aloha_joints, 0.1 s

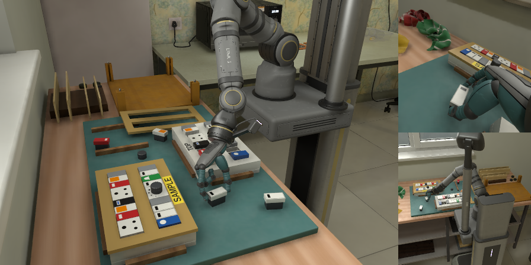R joints -7 47 42 108 -129 23 148, 434 382 848, -8 46 -89, 98 19 1, 30, tips 12 10 105, 12 68 105, 5 37 53. Torso joints 536. Base. Camera 681 949 1321, -30 -83 -46, -94 34 0
[-0.122, 0.821, 0.734, 1.883, -2.249, 0.401, 2.576, 0.37, 0.012, 0.010, 0.105, 0.012, 0.068, 0.105, 0.005, 0.037, 0.053, 0.536, 0.000, 0.000, 0.000]

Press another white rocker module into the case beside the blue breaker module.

[-0.292, 0.755, 0.598, 1.824, -1.894, 0.401, 2.283, 0.42, 0.012, 0.007, 0.105, 0.012, 0.071, 0.105, 0.005, 0.036, 0.059, 0.536, 0.000, 0.000, 0.000]
